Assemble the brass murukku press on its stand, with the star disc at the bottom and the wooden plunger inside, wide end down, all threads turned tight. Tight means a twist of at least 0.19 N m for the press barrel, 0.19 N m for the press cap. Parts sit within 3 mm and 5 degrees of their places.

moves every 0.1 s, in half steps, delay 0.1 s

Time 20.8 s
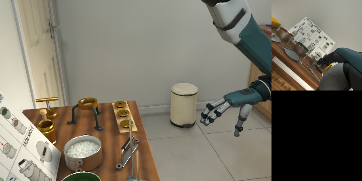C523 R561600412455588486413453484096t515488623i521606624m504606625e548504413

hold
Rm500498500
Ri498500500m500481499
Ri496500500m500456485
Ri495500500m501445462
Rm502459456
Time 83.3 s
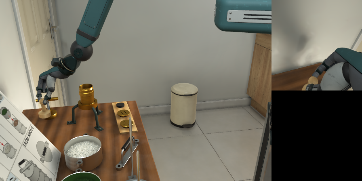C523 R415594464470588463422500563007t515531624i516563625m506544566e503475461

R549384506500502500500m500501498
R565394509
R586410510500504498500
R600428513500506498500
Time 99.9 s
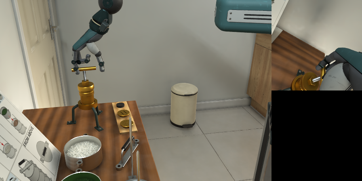C523 R458572465512599495403513519052t515500624i516591626m506543574e517436461

R516500551500512502500i499504499
R533500540500510500500i499503499
R543500525500506500500
R544500511500504500500i498499500
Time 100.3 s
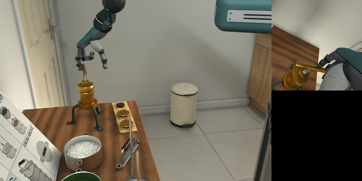C523 R463572473511599494404512525055t515500624i516597625m506543574e519435465

R537500504
R522500499i499496500
R510500499
Ri500496501
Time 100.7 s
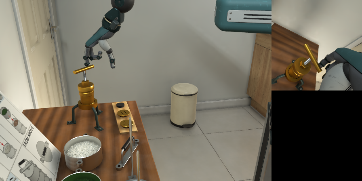C523 R468572473511599494404512526054t515500624i515596625m506543574e520434466

Ri500496501
hold
R504500500i500495501
R506500497
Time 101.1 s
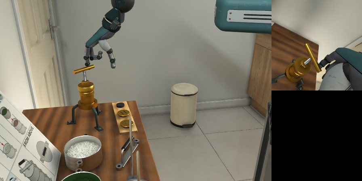C523 R468572473511599494404512526054t515500624i514595625m506543574e520433466

R507500495
R509500495i501495501
R511500493500498500500i501494501
R511500491
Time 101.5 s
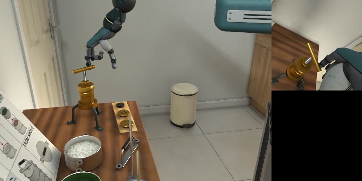C523 R469572473511599494404512526054t515500624i514596625m506543574e521433465

R513500490i501492501
R513500488500498500500
R513500486i502490501
R511500487i502489501
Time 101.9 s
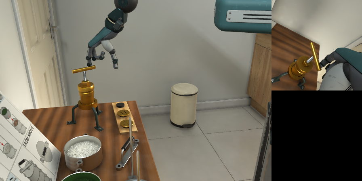C523 R470572471511599494404512525055t515500624i513598624m506543574e521433465

R510500485500496498500i503487502
R510500483i503486502
R510500483500496500500i504485502
R510500481500496500500i505484502
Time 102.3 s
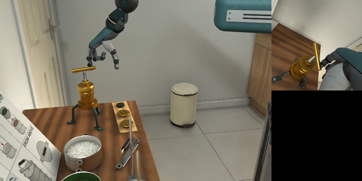C523 R471572470511599494404512524055t515500624i512598624m506543574e521432464

R510500479i505483502
R502498498500500500500i506482502
R504500498502498500500
Ri505483502
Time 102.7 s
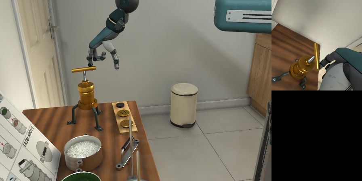C523 R471572471511599494404512525053t515500624i515594625m506543574e521432465

R507500489i504484502
hold
hold
R507498493
R502494498
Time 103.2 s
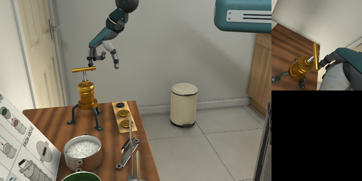C523 R471572471511599495404512525053t515500624i516593625m506543574e521432465

R498480504500500498500
R495468507498506500500i501486501
R498456502493516509500i501490500
R502452498486528520500i500497500
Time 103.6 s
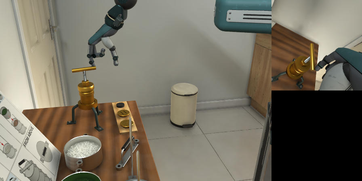C523 R470567473510599493405512528047t515500624i518580627m506543574e524428465

R506458497481540526500i498510499
R510464499473546531500i497513499
R511470495470548534500i497511499
R513474492468546534500
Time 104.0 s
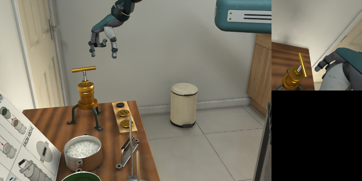C523 R471559472487597478415500553051t515500624i516589626m506543574e529424465

R513478488468540534500
R513480486469536532500i500501500
R512484482471528528500
R512488482476520523500
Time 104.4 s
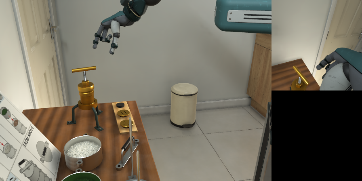C523 R472553469458584465434498575053t515500624i515593626m506543574e528425465

R510492485484514516500
R507494489489508509500
R503498494495504505500
hold
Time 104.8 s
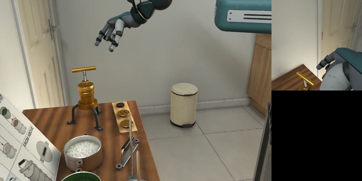C523 R474551466446575461441500581053t515500624i515593626m506543574e526426464

R500500500
hold
hold
hold
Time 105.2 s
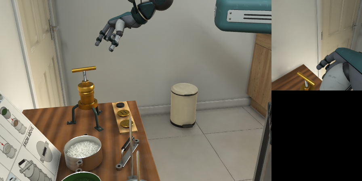C523 R474551466446574461441500581053t515500624i515593626m506543574e526426464

hold
hold
hold
hold
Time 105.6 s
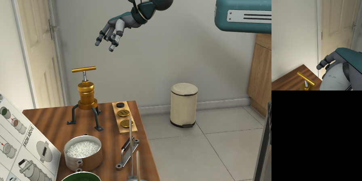C523 R474551466446575461441500581053t515500624i515593626m506543574e526426464

done
